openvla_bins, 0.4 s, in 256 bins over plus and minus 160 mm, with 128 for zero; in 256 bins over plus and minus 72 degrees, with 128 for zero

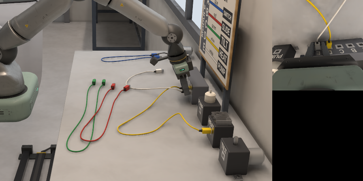R 185 -2 1558, 26 88 40, -8 -40 91, 26. Base. Camera 643, 3 -92 -39

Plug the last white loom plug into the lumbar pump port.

115 102 138 128 126 126 57 128 128 128
